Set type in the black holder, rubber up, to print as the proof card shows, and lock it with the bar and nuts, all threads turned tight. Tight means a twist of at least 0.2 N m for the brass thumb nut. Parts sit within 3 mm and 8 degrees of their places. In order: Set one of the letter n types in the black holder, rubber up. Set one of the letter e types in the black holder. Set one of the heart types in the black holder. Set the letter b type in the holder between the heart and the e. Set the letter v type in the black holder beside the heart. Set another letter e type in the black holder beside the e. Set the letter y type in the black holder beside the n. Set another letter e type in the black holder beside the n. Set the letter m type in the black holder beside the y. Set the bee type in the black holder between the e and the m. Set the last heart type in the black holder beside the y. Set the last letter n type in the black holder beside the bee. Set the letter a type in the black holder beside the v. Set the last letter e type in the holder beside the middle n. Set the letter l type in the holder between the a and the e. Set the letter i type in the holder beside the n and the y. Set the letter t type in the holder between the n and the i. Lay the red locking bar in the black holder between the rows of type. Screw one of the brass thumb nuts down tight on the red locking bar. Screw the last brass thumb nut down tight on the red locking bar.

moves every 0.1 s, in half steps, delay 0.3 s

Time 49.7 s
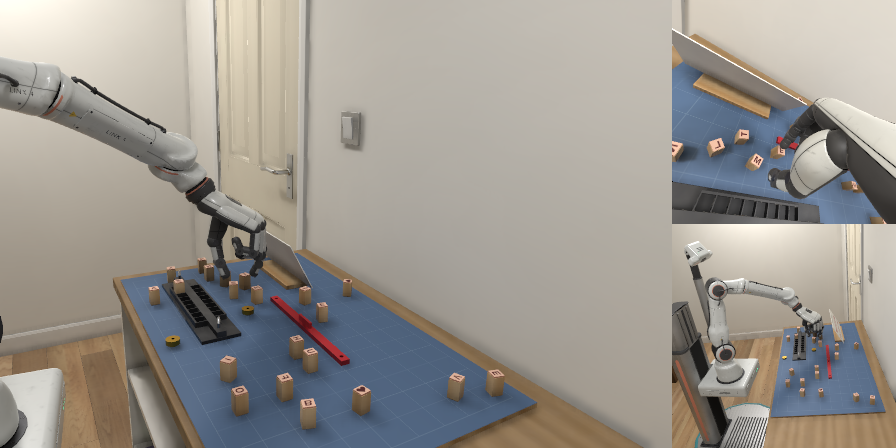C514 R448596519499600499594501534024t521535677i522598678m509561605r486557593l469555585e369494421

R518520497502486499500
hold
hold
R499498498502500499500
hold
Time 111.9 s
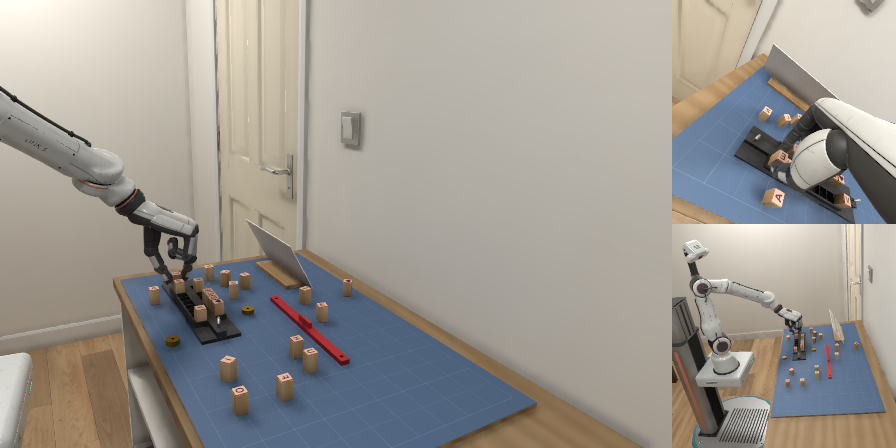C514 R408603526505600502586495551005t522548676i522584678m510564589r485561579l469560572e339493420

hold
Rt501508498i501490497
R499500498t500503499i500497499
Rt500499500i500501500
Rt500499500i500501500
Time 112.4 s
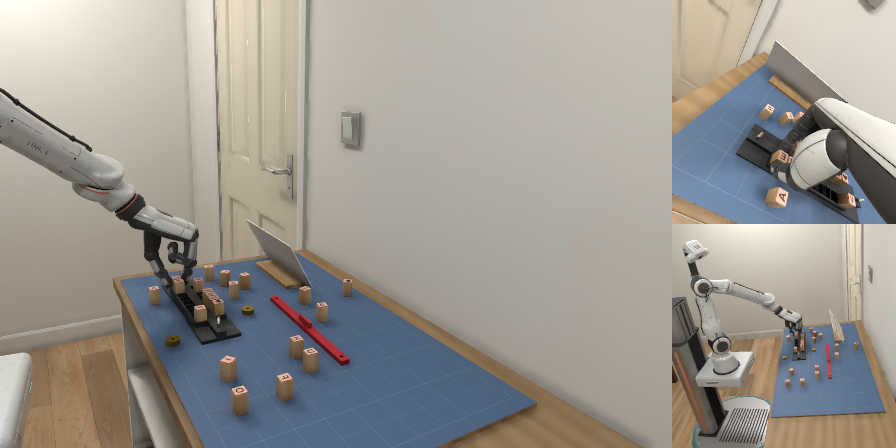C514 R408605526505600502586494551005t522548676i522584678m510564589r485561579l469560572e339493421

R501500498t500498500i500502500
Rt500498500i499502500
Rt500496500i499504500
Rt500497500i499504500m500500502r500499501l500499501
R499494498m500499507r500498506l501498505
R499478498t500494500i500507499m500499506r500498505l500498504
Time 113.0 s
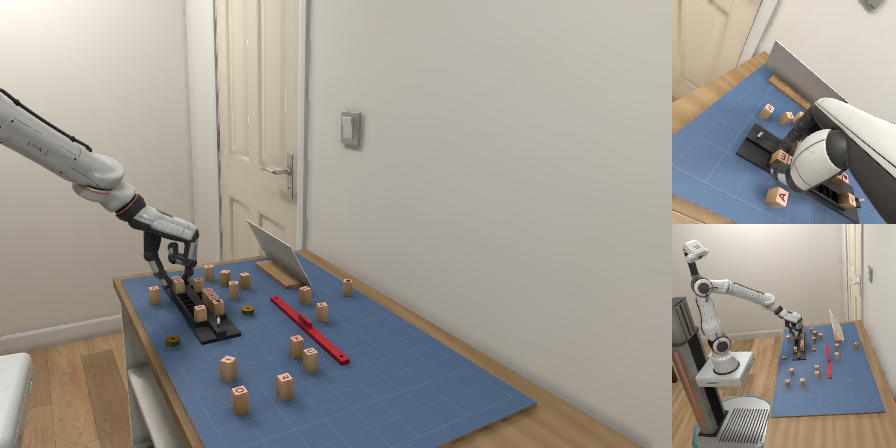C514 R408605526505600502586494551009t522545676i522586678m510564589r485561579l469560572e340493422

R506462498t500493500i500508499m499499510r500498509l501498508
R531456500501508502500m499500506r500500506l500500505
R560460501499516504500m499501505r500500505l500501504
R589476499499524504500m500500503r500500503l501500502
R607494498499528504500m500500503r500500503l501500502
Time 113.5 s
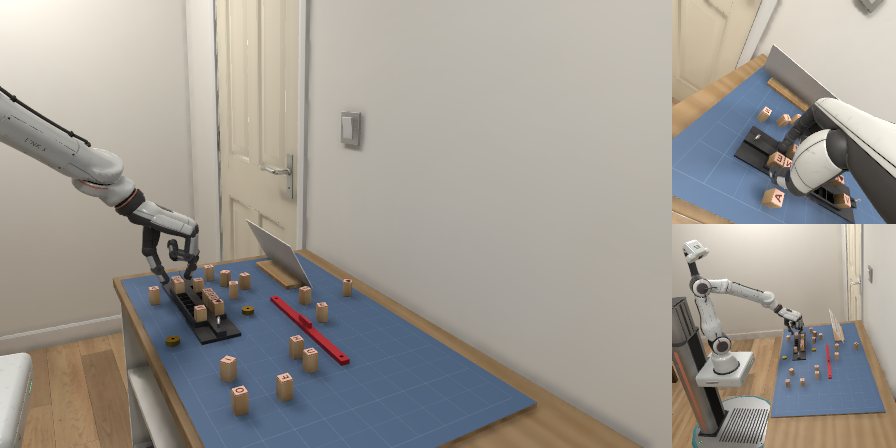C514 R409601526505600502586494551019t521538676i522594678m510562596r486559585l469557577e339494420

R607504498499530504500m500500503r500499502
R595508498499526502500m500500503r500499502l500499502
R565516497500518500500
R534520497499510498500r500499501
R512512499l501499501
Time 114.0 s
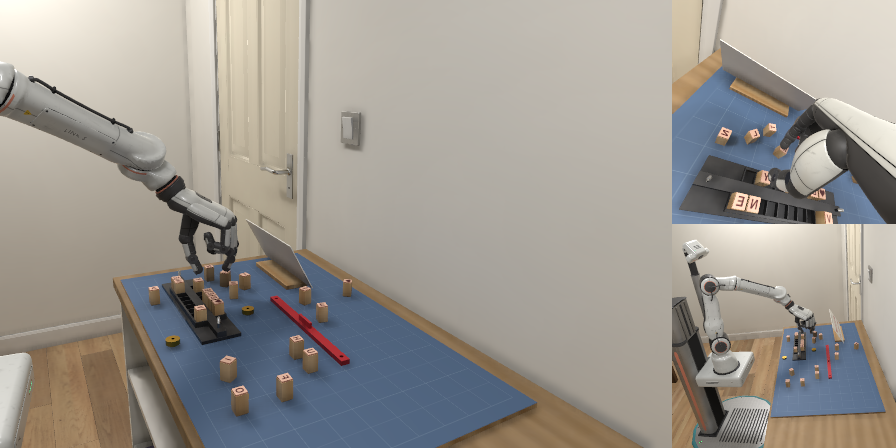C514 R432596526500600501595500531024t521535676i522599678m509562603r486558592l469557583e346494432

R502502499
hold
hold
R499512498t500502500i500498500
R499524498t500508500i500493500
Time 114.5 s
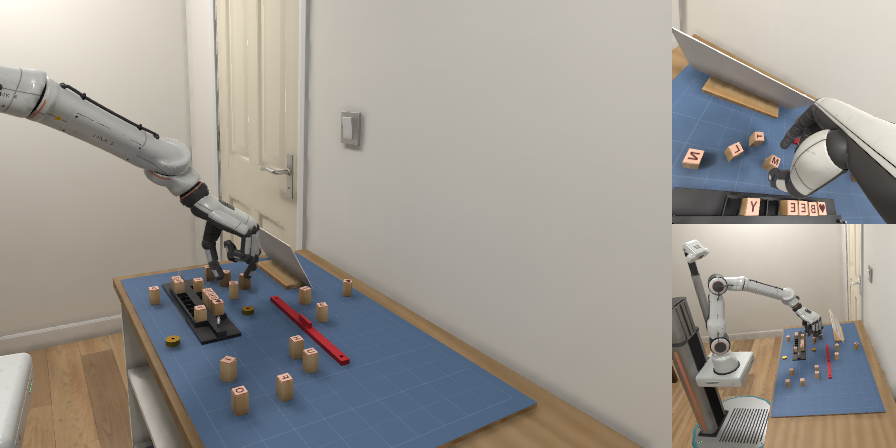C514 R442600525499600500598501522024t521535676i522599678m509562605r486557594l470556585e352495438

R499530498t500511500i500490500
R499526496t500510500i500489500
R499516496t500510500i501489500
Rt500499500i500499500
Rt500503499i500496499m500500498r500500498l500500498
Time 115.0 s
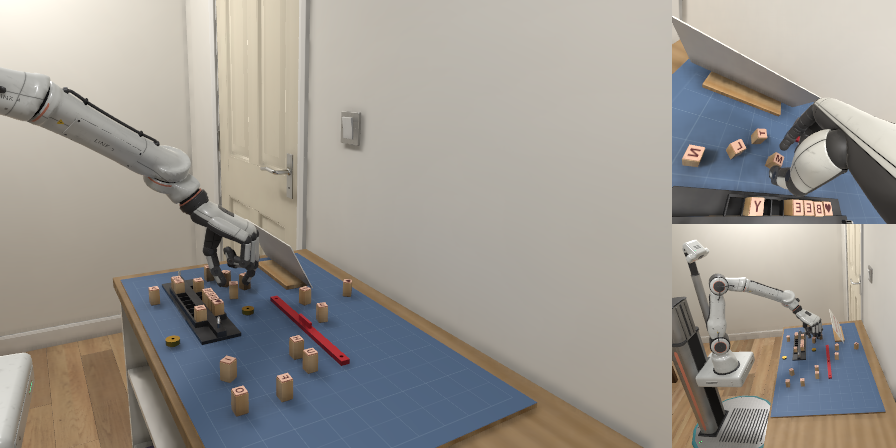C514 R442604526500600500598500522015t521542676i522593678m509562605r486557594l470555585e353496439

Rt501508497i501492497m500499495r500500496l501500496
Rt501512497i502488497r500500496l501501496
Ri502490497m500500495r500500496l501501496
R499496498m500500495r500500496l501501496
R499482498t501511497i501490497r500501496
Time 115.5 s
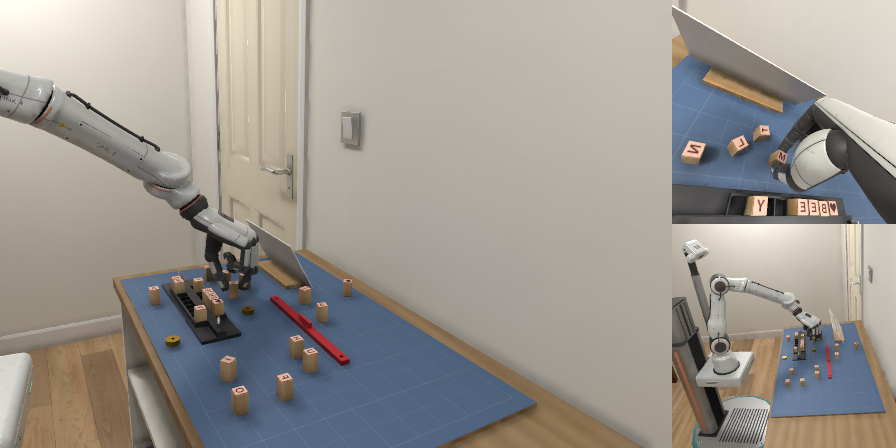C514 R442607525500600500598500522005t522547676i522585678m509562603r486557592l470555583e354496440

R495464497m500500496r500501496l500501497
R479444491500492500500m500500496r500501496l500501497
R460436482500480500500
R441452472500470500500m500500496r500501496l500501497
R429474467501464502500
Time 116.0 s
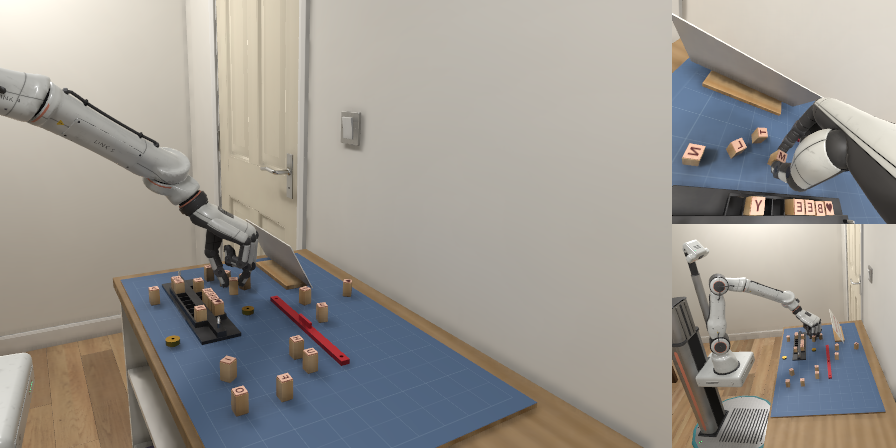C514 R441603525500600500598500522004t522548676i522584678m509562596r486557586l470557577e352496439

R443494474501470502500m500501497r499501497l500501498
R464506483501482502500m500502498r499502498l500501499
R483510490499492502500
hold
Rm500500499r500502499
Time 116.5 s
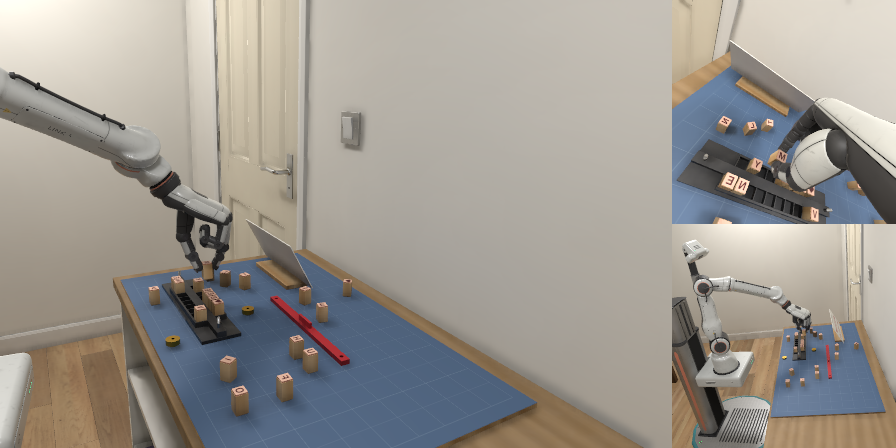C514 R427593519501600501589499546004t522548676i522584678m509562591r486558581l469559573e340493423

R499500498501500502500
hold
hold
R499510498
R499524498502498499500
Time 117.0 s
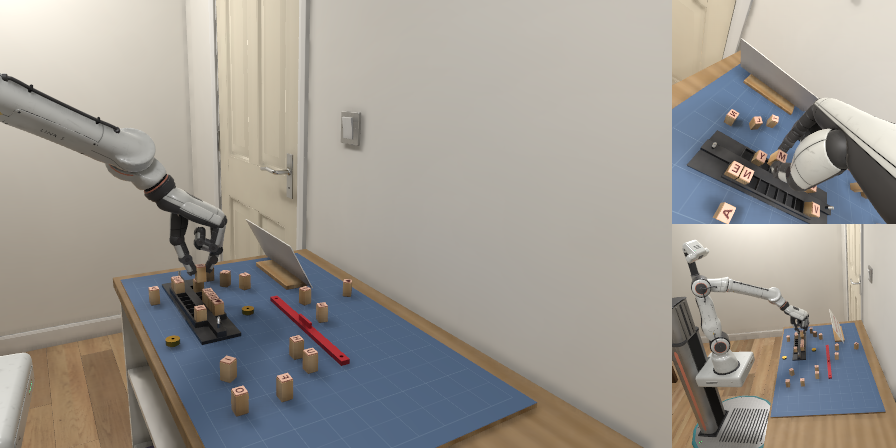C514 R424594518500600500587500549005t522548676i522584678m510564589r486561579l469559572e339493421

R499532498
R499530498
R499522498
R499518498
R500514500
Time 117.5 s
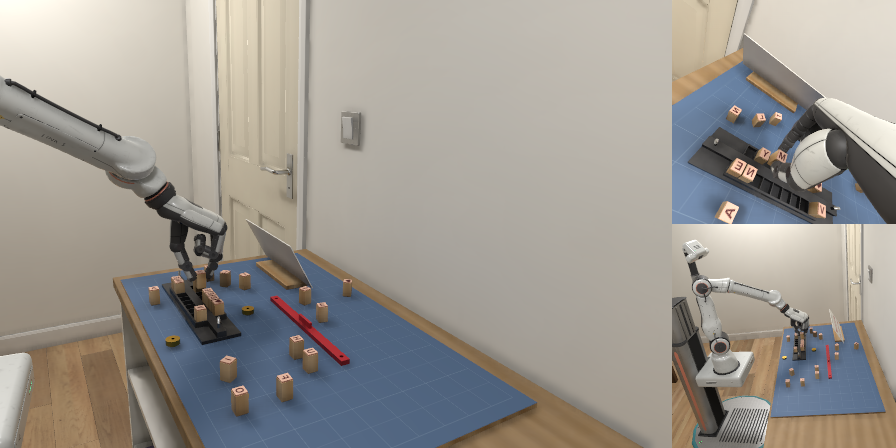C514 R424599518500600501587500550005t522548676i522584678m510564589r486561579l469559572e340493422

R499514498
hold
hold
hold
R499500498t500505499i501495499
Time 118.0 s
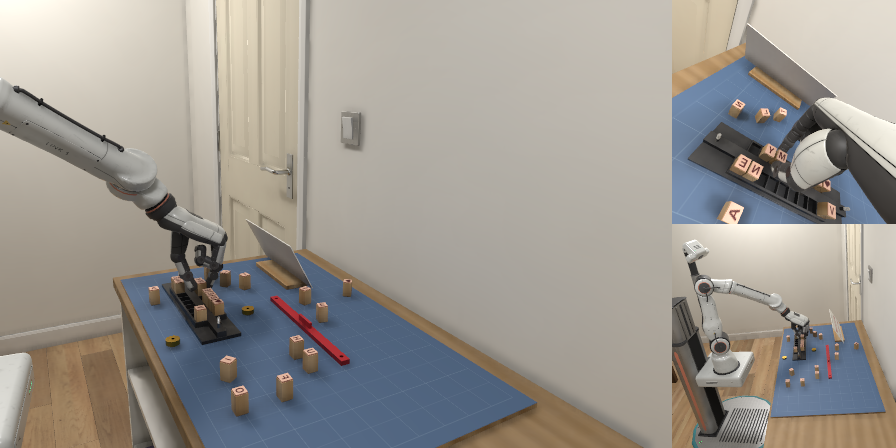C514 R424604518500600501587500550005t522548676i522585678m510564589r486561579l469559572e341493425

Rt500499500i500499500
R499500498i500501500
Rt500498500i500501500
R499500498t500498500i499502500
Rt500497500i499503500
Rt500498500
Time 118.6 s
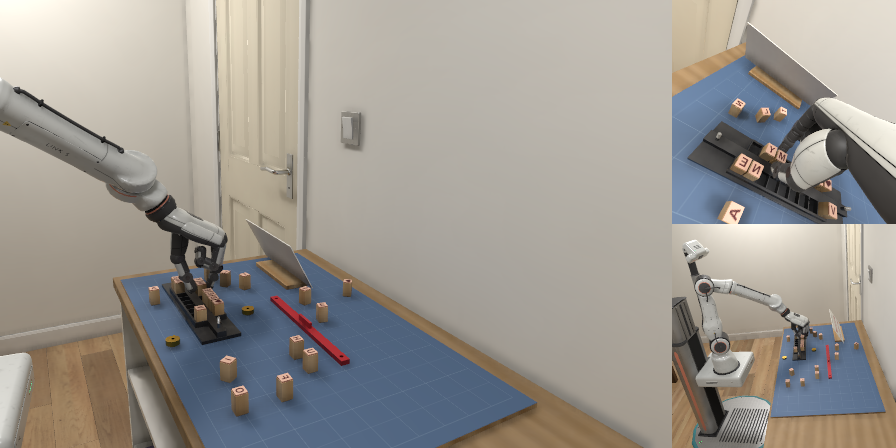C514 R424605518500600501587500550007t521547676i522586678m510564589r486561579l469559572e341493425

Rm500500503r500499502l500499502
R499488498t500496500i500504500m500498507r500498506l501497504
R499470498t500491500i500508500m500496508r500498505l501497508
R508444500i500508500m499499509r500498509l501499505
R520420499499498498500r500500506l500499503
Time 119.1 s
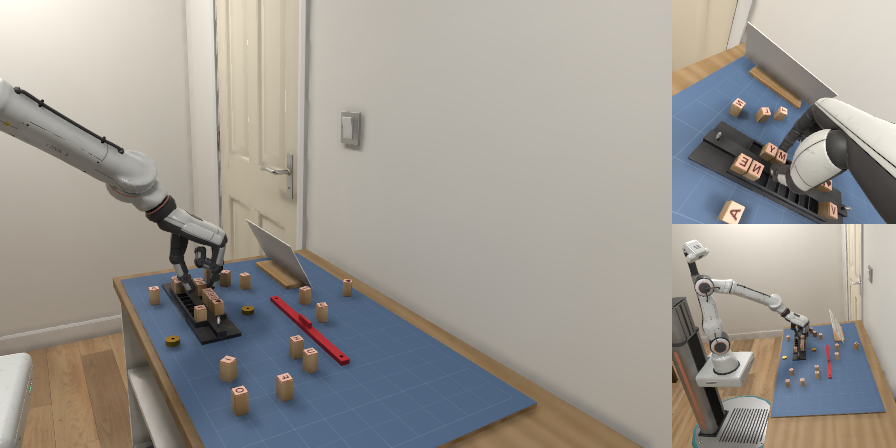C514 R424605518500600501587500550011t521544676i522589678m510564589r486561580l469559573e341493425

R541412499500494500500m499501506r500500505l500500502
R569416502500490500500m500499504r500500503l500500502
R592434503498488501500m500500503r500500503l501500502
R606452503500486500500m500501503r500499502l501500502
R613468503500484500500r500499502l501500502
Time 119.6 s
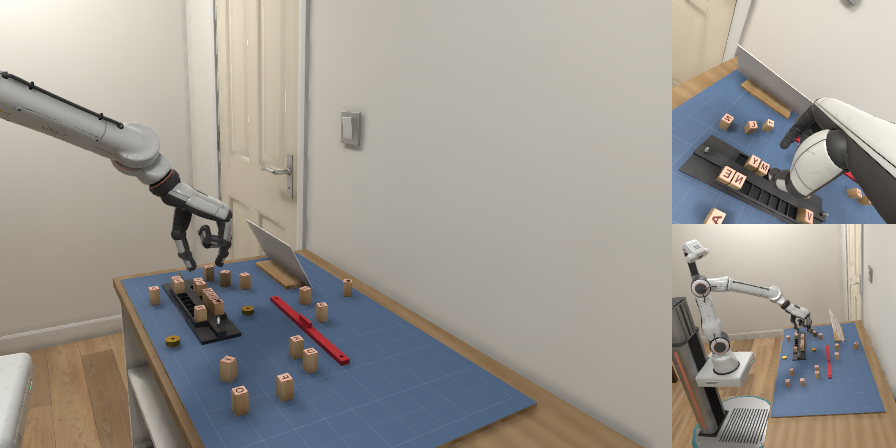C514 R429588518501600501586499552024t521535676i522599678m509562601r486558590l469556580e339493422

R616478502500484500500l500500502
R616488502501484498500
R618494500501484498500l501499501
R606516501501486498500
R587548500501488498500
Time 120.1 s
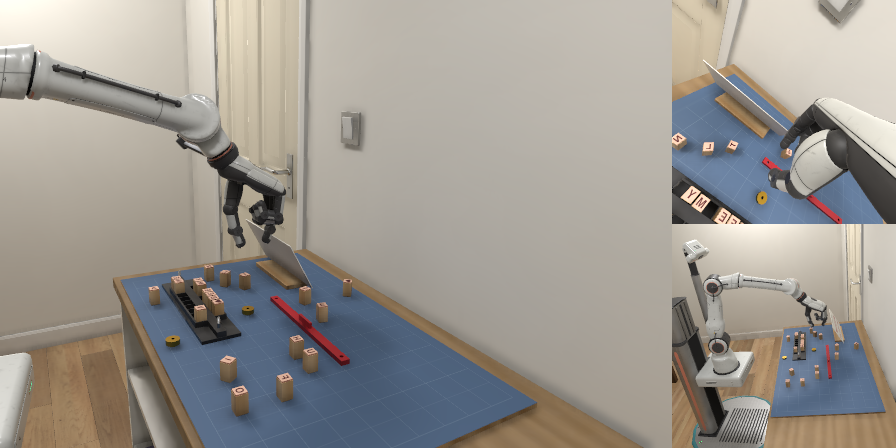C514 R458576520499600500577501563024t521535676i522599678m509562605r486557593l470556583e354495434

R554578500
R522594498501498498500
R501588498
R497566497
R496538499
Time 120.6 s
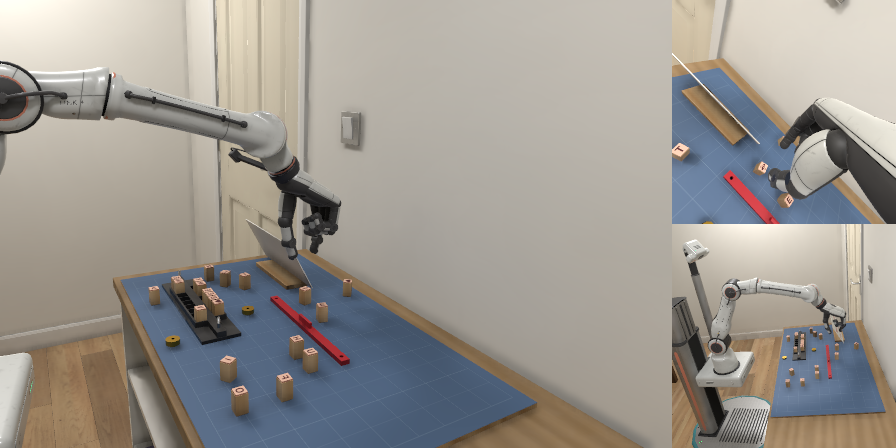C514 R483585520499600500569501572024t521535676i522599678m509562605r486557594l470555584e376503443

hold
hold
hold
hold
R499512498t500502501i499497500
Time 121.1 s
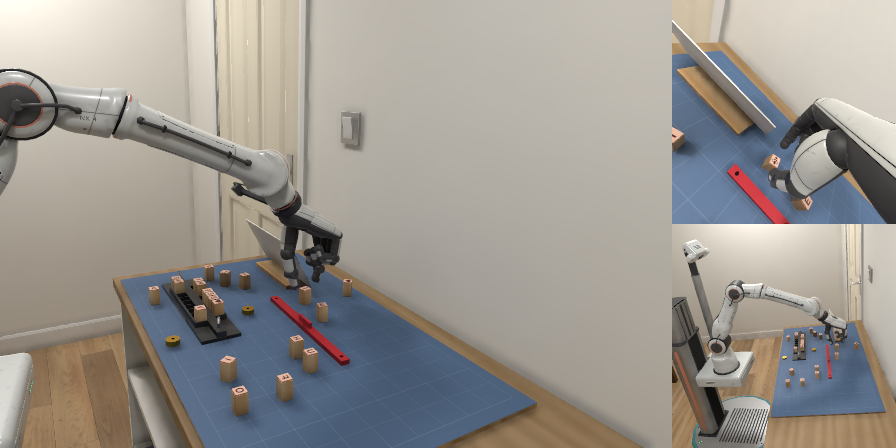C514 R484600520499600500569500572024t521535676i522599678m509562605r486557594l470555584e379505444

R499524498t500507501i500491500
R499532498t500511500i500487500
R498526499t500513500i501487500
R497516497t500506500i500494500
Rt501504499i501495499m500500499r500500499l500500499
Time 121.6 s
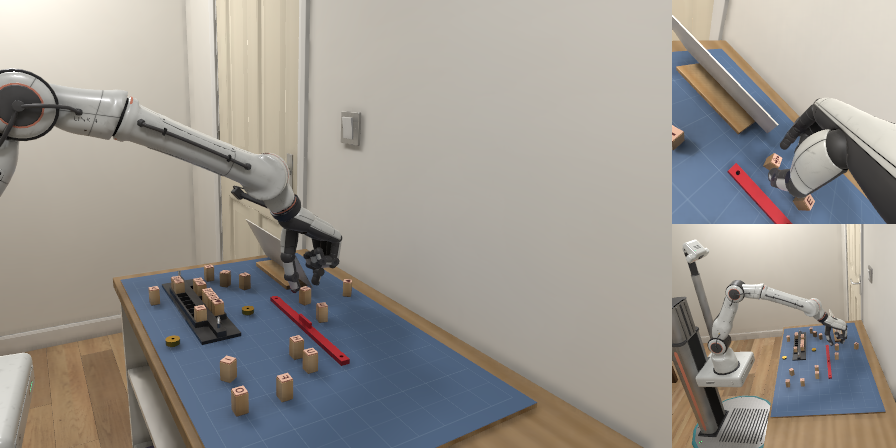C514 R484602520500600500569500572021t521537677i521596678m509562605r486557594l470555584e380506445

R499498498t501508497i502491497m500500496r500500496l500501497
Rt501512496i502488496m500499495l501500496
Rm500500495r500500496l501501496
Rt501512497i502488496m500500495r500500496l501501496
R499494498m500500496r500500496
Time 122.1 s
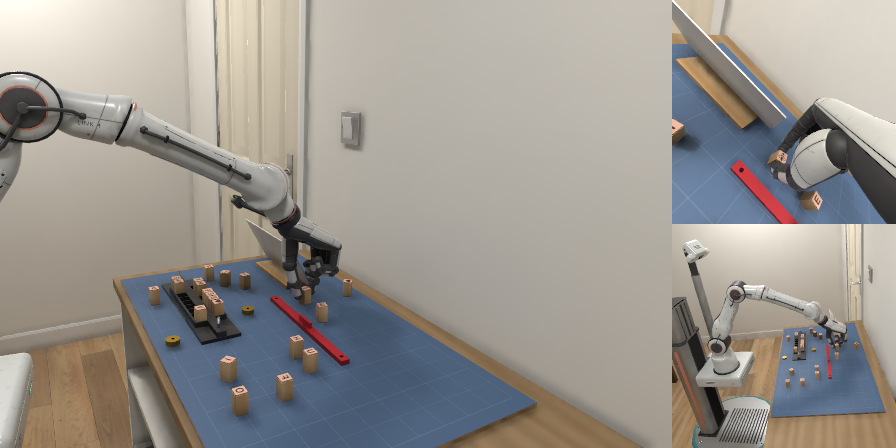C514 R484606520500600500569500572005t522547676i523584678m509562604r486557593l470556583e381506445

R498478499m500500496r500501496l500501497
R496458499500504500500m500500496r500501496l500501497
R489448497500516500500
R482450496500528500500i501489497m500500496r499501496l500501497
R479462497499534498500m500500496l500501497
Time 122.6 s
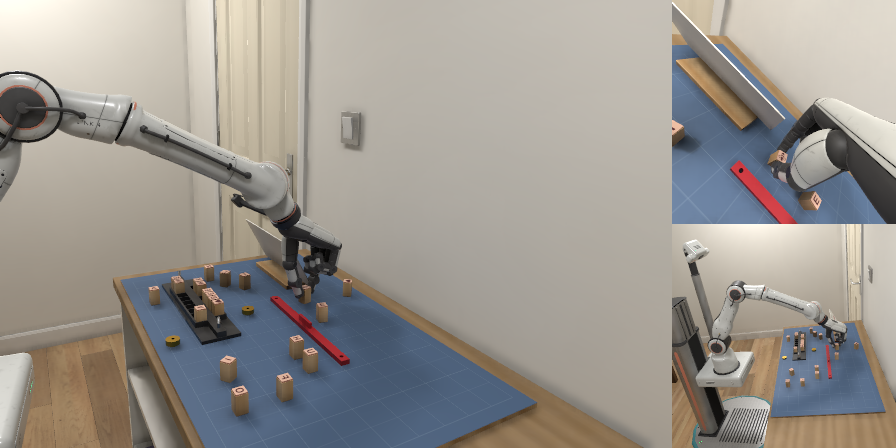C514 R484605520500600501569500572004t521548676i523584678m509562597r486557586l470557577e380506445

R479476497499536498500
R476486496500538500500i501488496m500501497r500502498l500501499
R474490497498540501500
R474494497498542501500
R472496497498546501500r499502499
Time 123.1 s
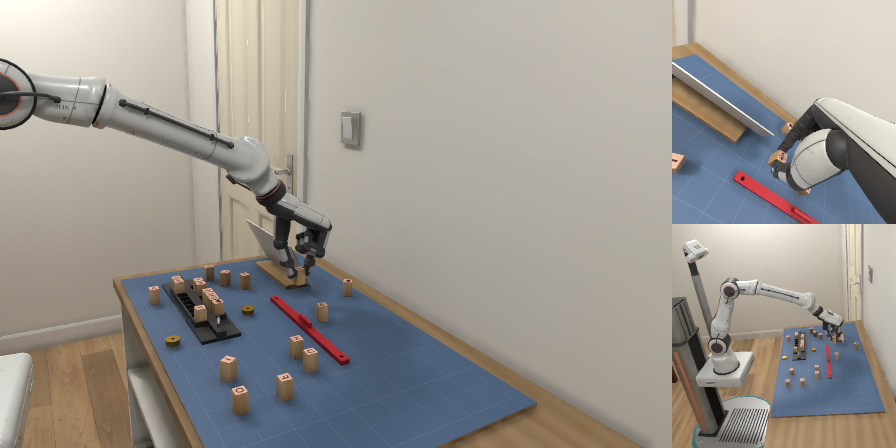C514 R480594520500600501585499553004t521548676i523584678m509563591r486558581l469559573e371501443

R468498496498554501500
R461498494498564499500
R455498493496574499500
R451498494496584501500
R449500495496590501500
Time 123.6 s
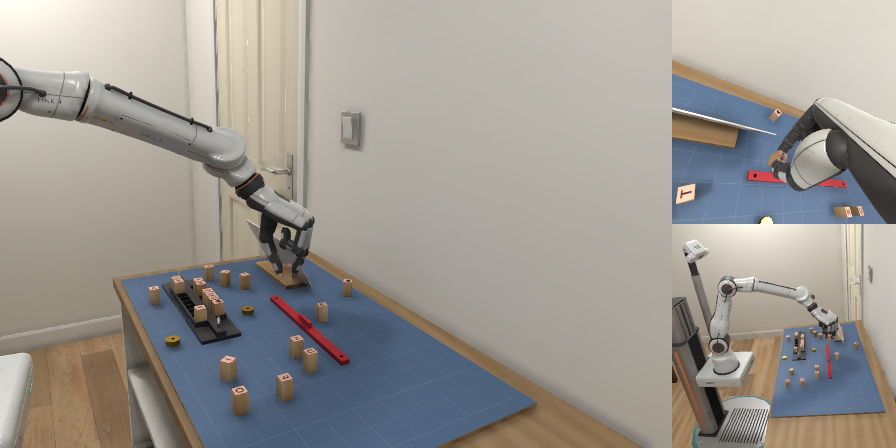C514 R472593519500600502599500511005t521548676i522584678m509564589r486561580l469560572e365500444

R447502494496592501500
R444502492497592503500
R444502492497592505500
R447502494497592505500
R446502492497592505500
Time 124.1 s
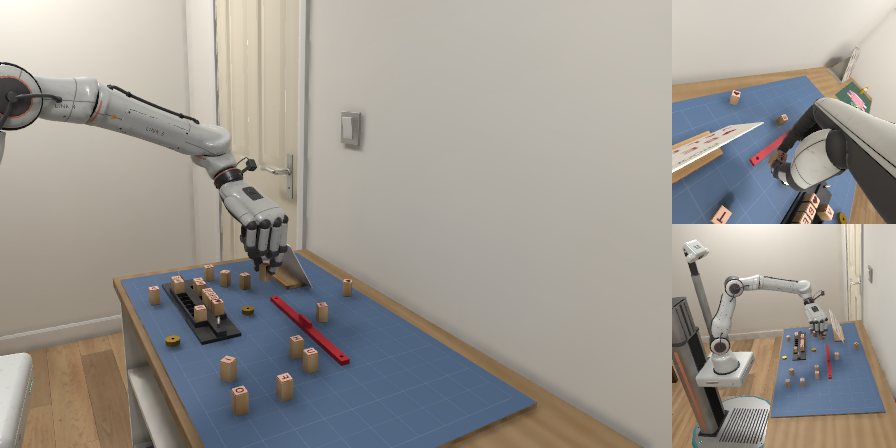C514 R460592518502600501578499437005t521548676i522584678m509564589r485561580l469560572e367504455

R444504490497594505500
R442504491499596504500
R442504491499600504500
R442502491502598506500
R446502492502592506500
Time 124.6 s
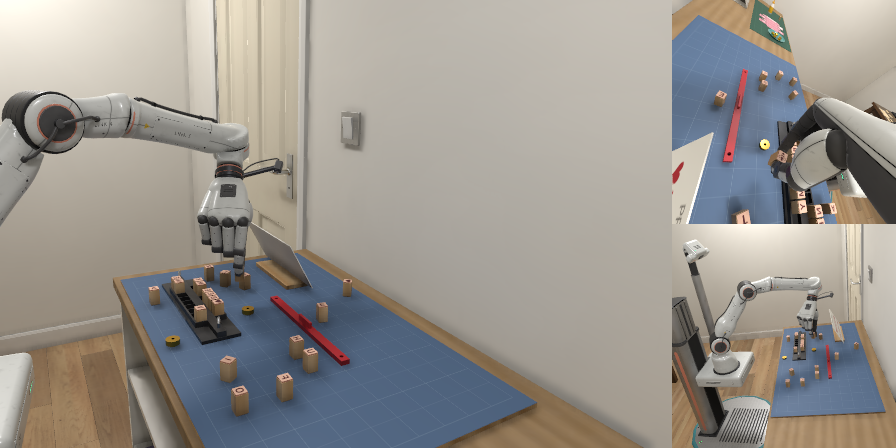C514 R445592516502600500501500400005t521548676i522584678m509564589r485561580l469560572e376514468

R452500490502578506500
R463506493501558504500
R476510494501538504500
R487510497501520504500
hold
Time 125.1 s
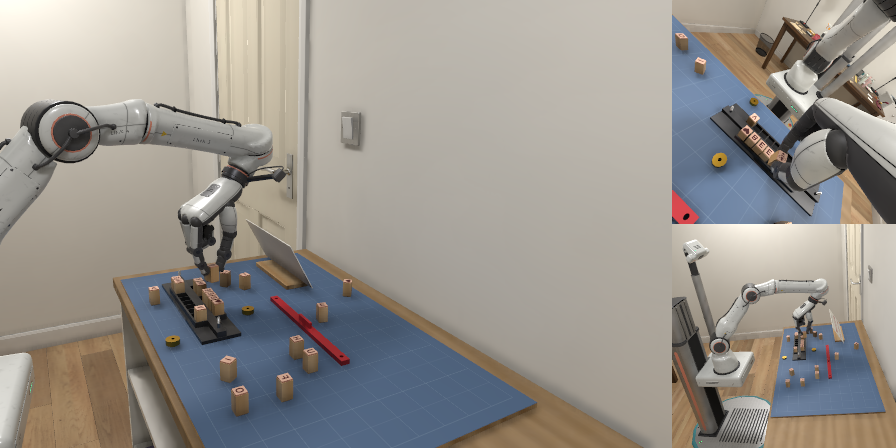C514 R431592514500600500424500434005t521548676i522584678m509564589r485561580l469560572e382516466

R497498497
hold
hold
R499510498
R497522497
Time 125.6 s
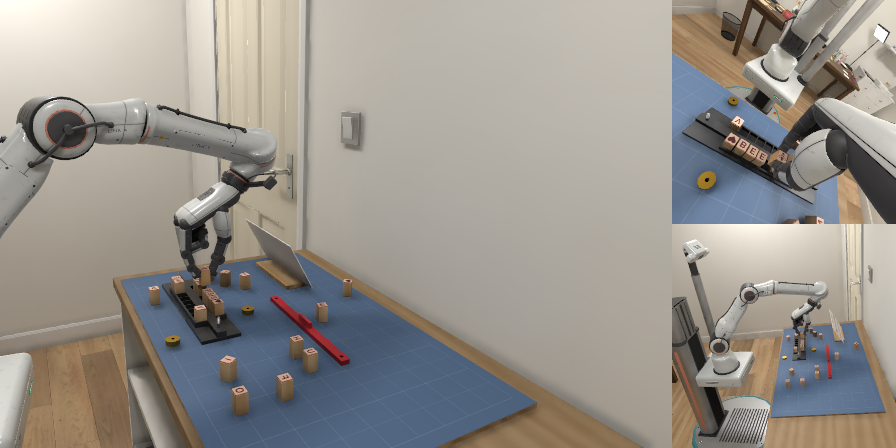C514 R427594514499600500414499449005t521548676i522584678m509564589r485561580l469560572e382515464

R499530496
R499530496
R499524498
R499516498
R498512499
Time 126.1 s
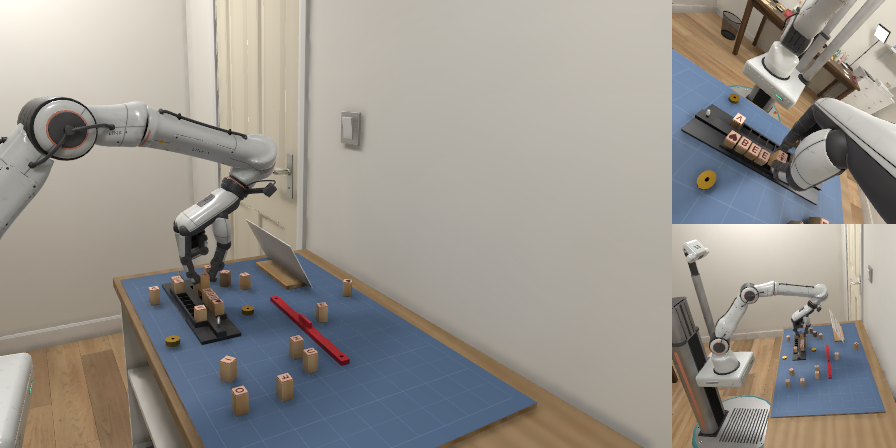C514 R427599514499600500414499449005t521548676i522584678m509564589r485561580l469560572e382515464

R499512496
R499508496
hold
hold
Rt502509497i502491497
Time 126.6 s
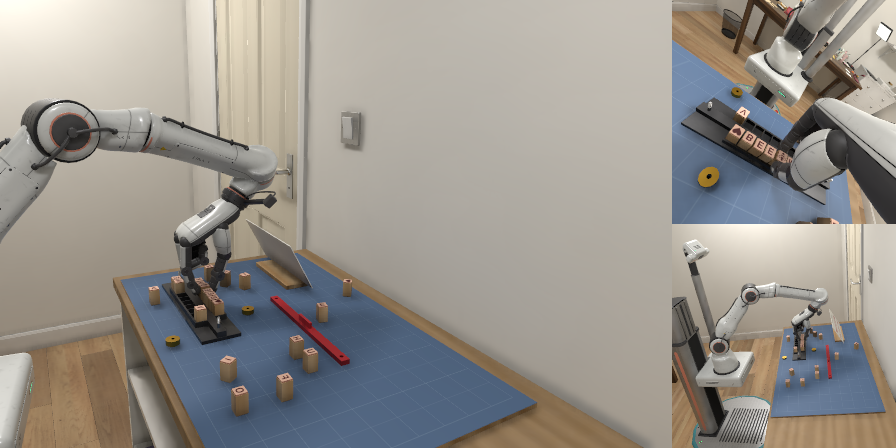C514 R427604514499600500414499449005t521548676i522584678m509564589r485561580l469560572e383516465

R499500498t501504499i501497499
Rt500499500i500501500
Ri499501500
Rt500498500i499502500
Rt500498500
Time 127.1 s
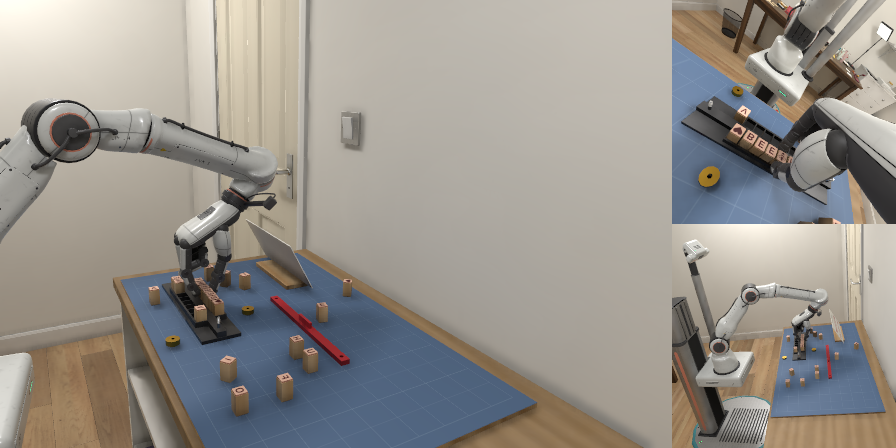C514 R427605514499600500414499449007t522547676i523585678m509564589r485561580l469560572e383516465

Rt500496500i500503500
R499488498t500496500i499505500m500500502r500499501l500499501
R499470496t500491500i499510500m500499507r501496504l501497504
R511458489500490500500t500492500i499509500m500499506r500497509l502496506
R536460472500470500500m500499510r500500507l500499506
R561472457500450500500i500503500m499501506r500499505l500499504
R582486451500434500500m499501505r500500503l500500502
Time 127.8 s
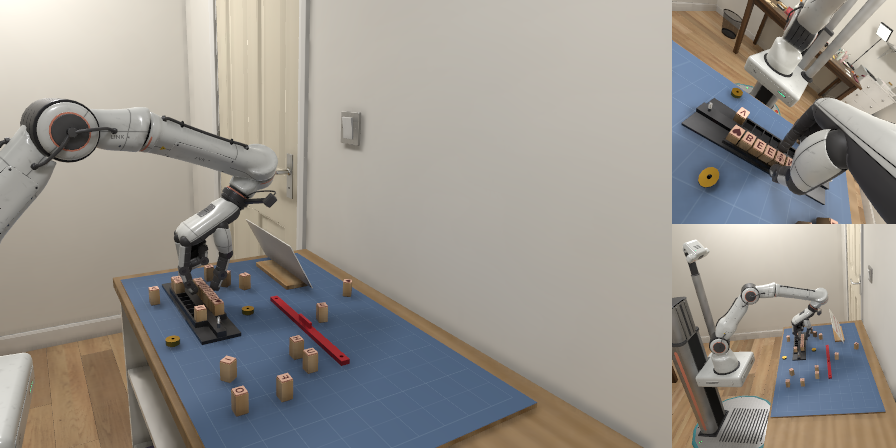C514 R427602514499600500414499449015t521541676i521591678m509563592r486559581l469558574e383516464

R600496455498424499500m500500503r500500503l501500502
R610500462498420499500m500500503r500500503l501500502
R618498475499418498500m500500503r500500503l501500502
R620498491499418496500m500500503r500500503l500500502
R620498507498416494500r500500502l500500502
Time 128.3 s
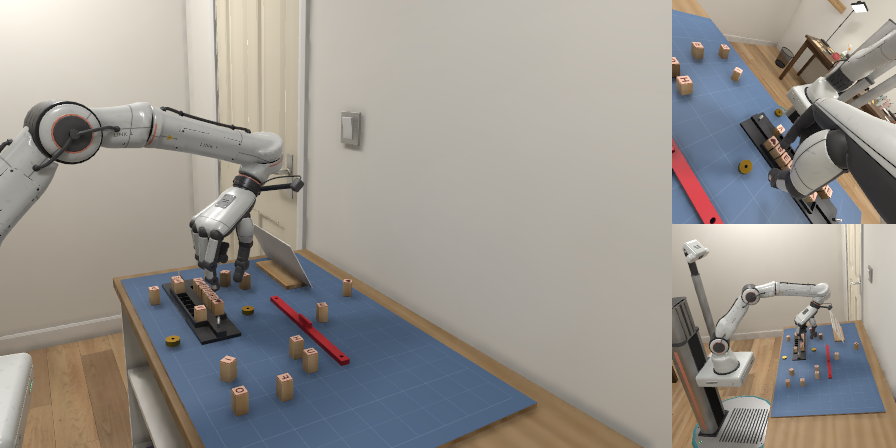C514 R445596504498600501448500414025t521535676i521599678m509563601r486558590l469556580e385517464

R620500524500416494500
R614498538503416495500l501499501
R608498554503414495500
R599496567502412493500
R588496580505410495500
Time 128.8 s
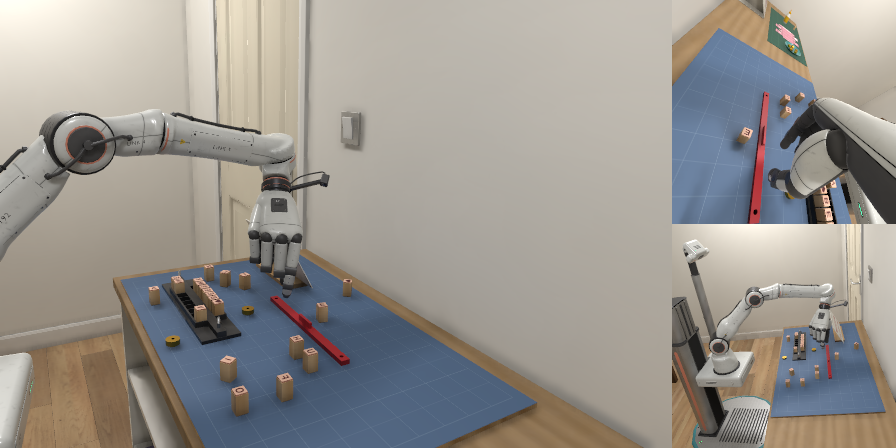C514 R477596503498600499524500403025t521535676i521599678m509562605r486558594l469556584e389522466

R573498588505412495500
R554500587505418495500
R536506573507434494500
R521516546507458494500
R511520524505476497500
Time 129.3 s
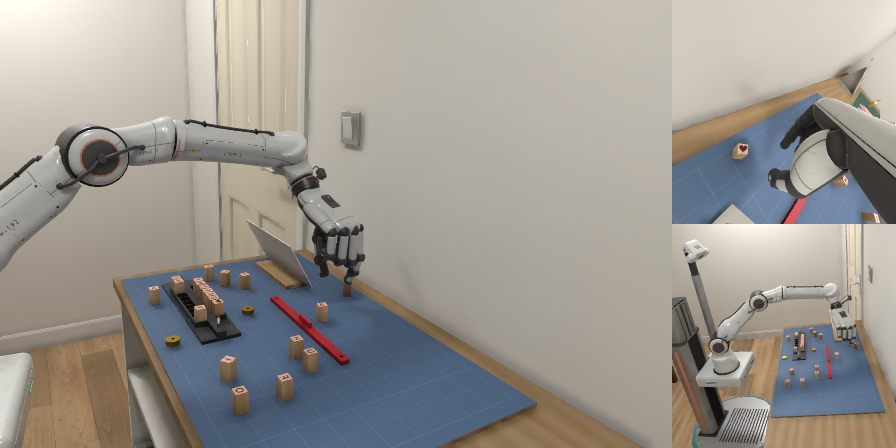C514 R503596522497600498588501452025t521535676i521599678m509562605r486557594l470555584e394527468

R505510509
hold
R498496501503500497500
R498498499
hold
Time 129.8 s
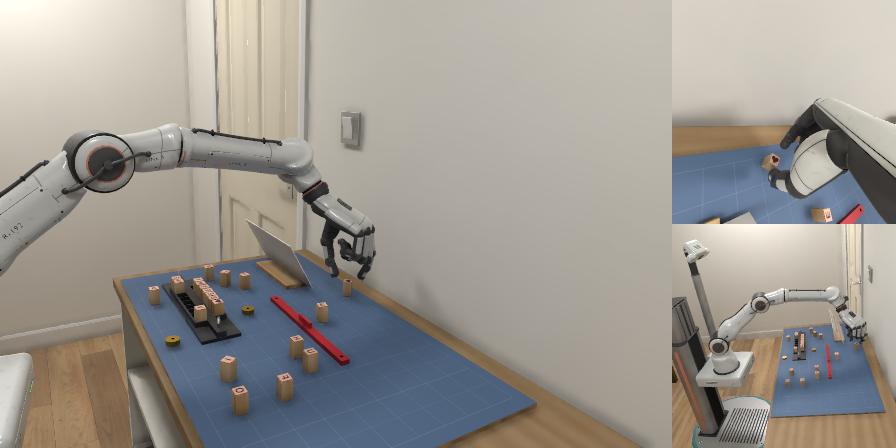C514 R508600534499600499599501487025t521535676i521599678m509562605r486557594l470555584e396529468

hold
R499510498t500505500i500494500
R499522498t500510500i500489500
R499528498t500511500i501487500
R499524498t500511500i501487500
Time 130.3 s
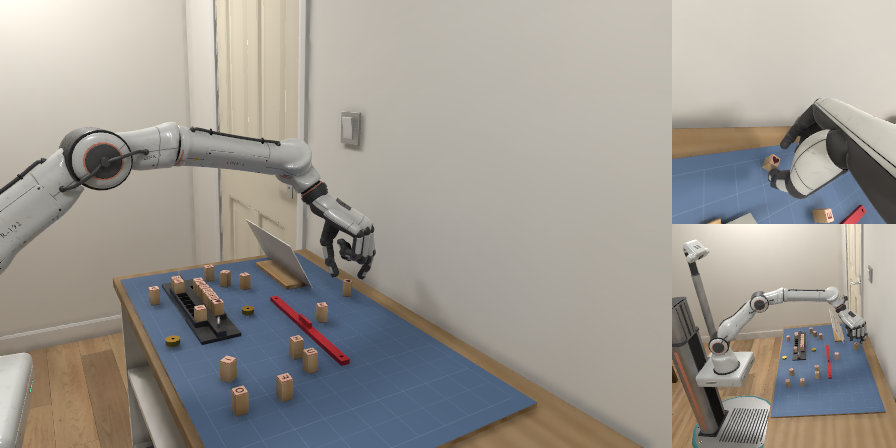C514 R508600534500600500599500487025t521535676i521599678m509562605r486557594l470555584e395528467

R499512498t500509500i501494500
Rt500499500
Rt501502499i501495498m500500499r500500499
Rt501506497i501489496m500500496r500500496l500501497
Rt501512496i501487496m500499495l501501496
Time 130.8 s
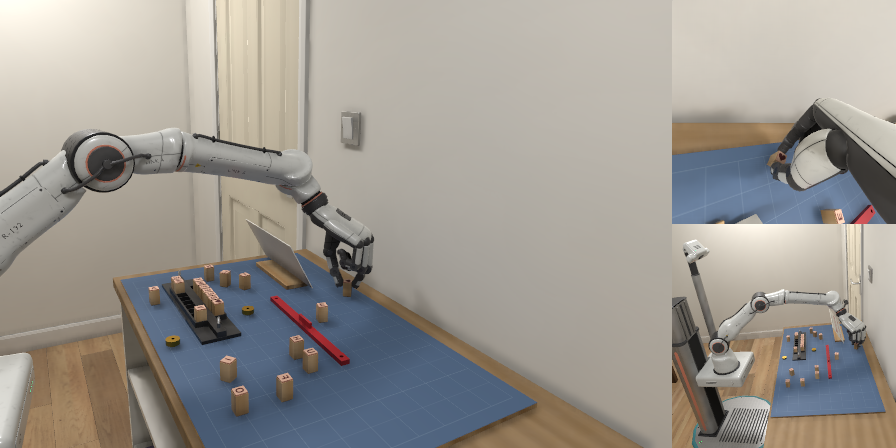C514 R509606534500600500599500487006t521547677i522585679m509562605r486557594l470555584e396529468

Ri501489496m500500495r500500496
R499494496t501513497i502489497m500500495r500500496l501501496
R499478496m500500496r500500496
R499454498m500500496r500501496l501501497
R499420498m500500496r500501496l500501497
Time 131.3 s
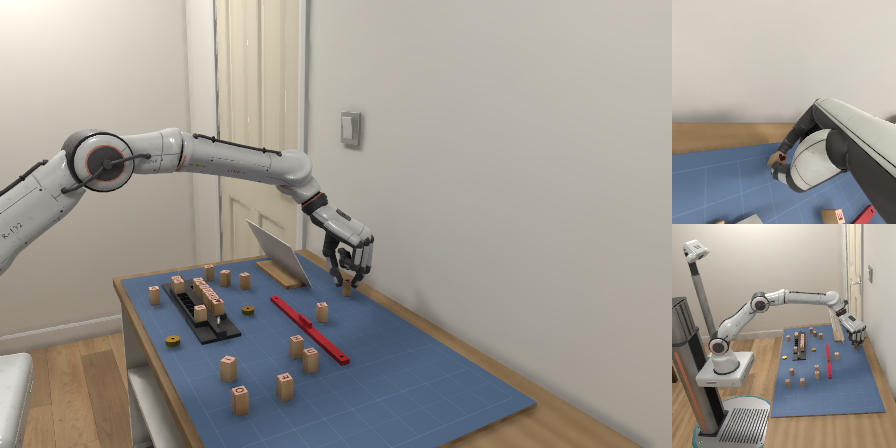C514 R509606534500600500599500487005t521546676i522582678m509562601r486557590l470556581e396529468

R498396499
R495382497m500500496r499501496l500501497
R489382499501498502500m500500496r499501496l500501497
R464416495501492502500
R436458492498486501500m500501497r500502498l500501498
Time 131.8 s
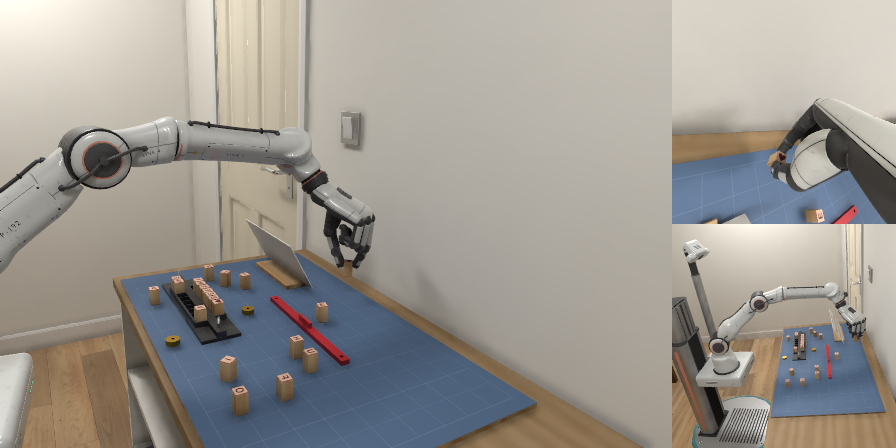C514 R509590534501600500599500487005t521547676i523583678m509563594r486558584l470558576e395527467

R419476492500484500500
R409484493501482502500
R398494492499478502500
R390498490499476502500
R379498489501474504500
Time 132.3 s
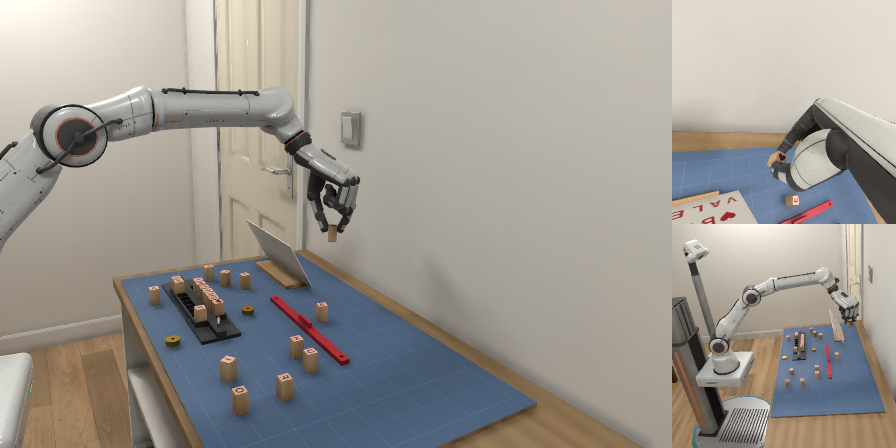C514 R496571533500600500600500496005t521547676i523583678m510564589r486560580l469559572e385516461

R375502488499474504500
R373506490499474502500
R373512490499474504500
R377516489499474504500
R380528491499474504500
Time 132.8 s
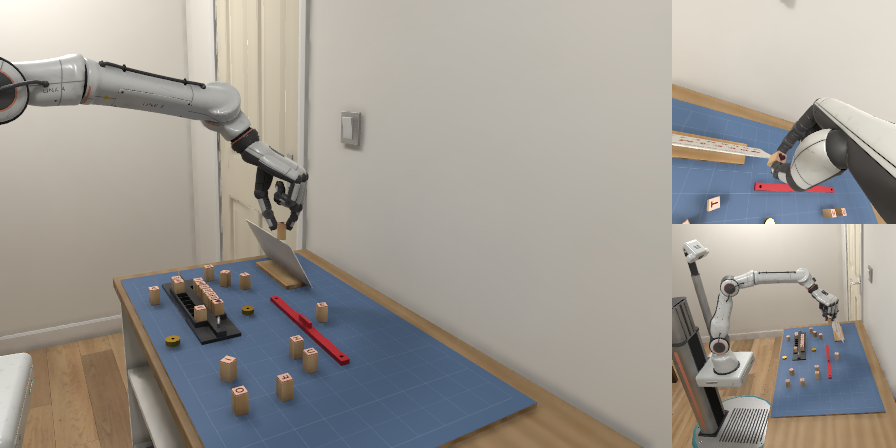C514 R465571532500600500598500518005t521547676i523583678m510564589r486560580l469559572e363499446

R382538492499474504500
R397556492499478504500
R417572493499482504500
R447572495499488504500
R476558496
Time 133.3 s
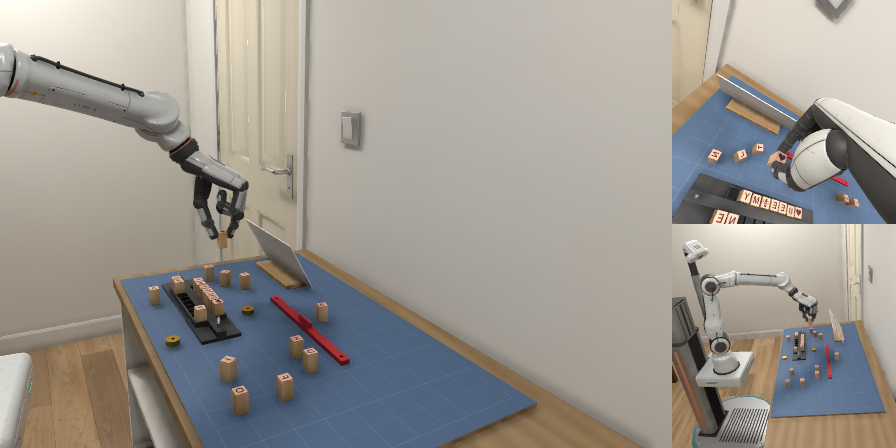C514 R432578530499600499591501542005t521547676i523583678m510564589r486560580l469559572e345494429

R493534498
hold
hold
hold
Rt502511497r499501499
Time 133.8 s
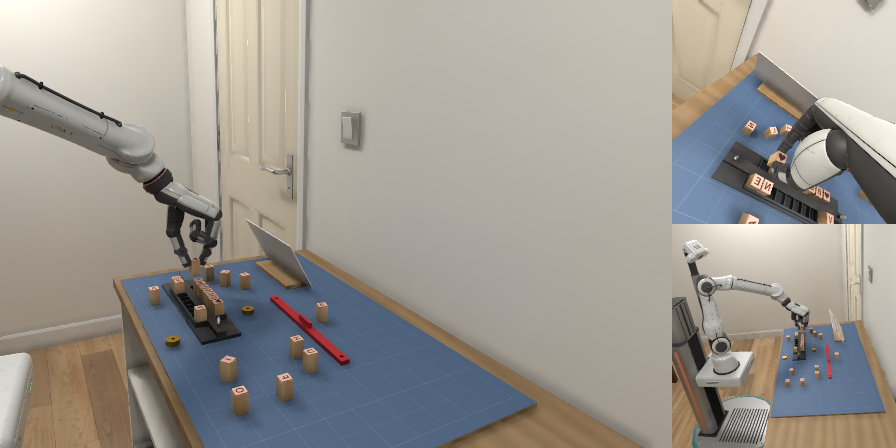C514 R419594529498600498586502550005t521547676i523583678m510564589r486560580l469559572e342494426

R499502498
R499516498503500497500
R499528496505502495500
R499530496503502495500
R499528498499500498500
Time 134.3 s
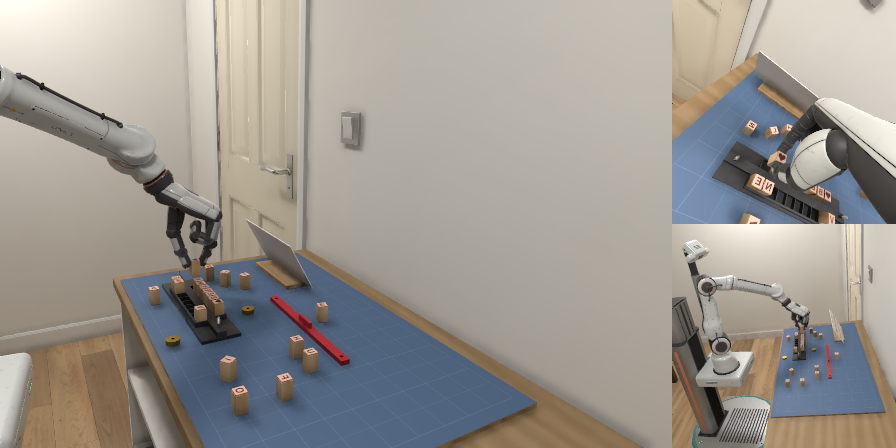C514 R419594529498600498587503550005t522547676i523583678m510564589r485561579l469559572e343494427

R500522500497500503500
R502514499496500507500
R504508501496500509500
R504506501496500507500
R502502499497500505500
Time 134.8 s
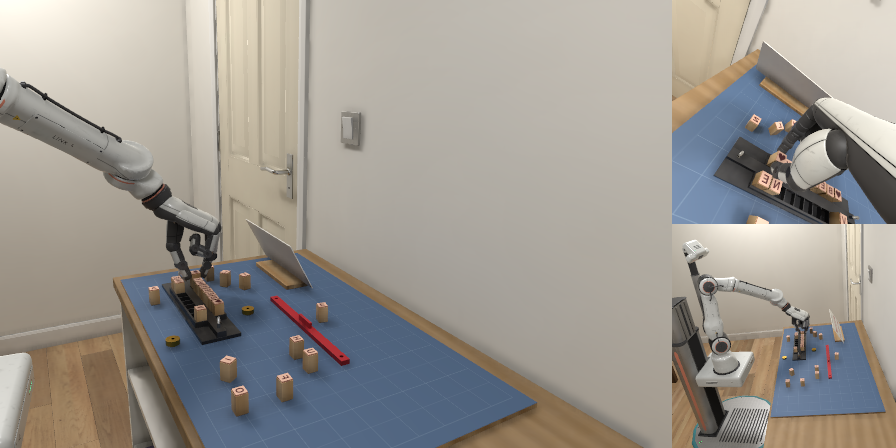C514 R419602529499600499587501549005t522547676i523583678m510564589r485561579l469559572e344494429

hold
hold
hold
R499500498t501508498i501492498
Rt500502500i500498500
